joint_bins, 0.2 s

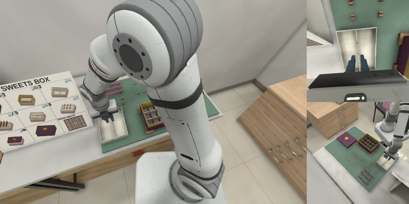R joints -54 20 120 0 39 36, 321 354 77, 0 1 -100, 30 -95 0, 15. Torso joints 449. Camera -3 148 651, 59 -2 -80, -3 -100 0

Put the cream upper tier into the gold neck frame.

128 133 130 128 121 128 36 128
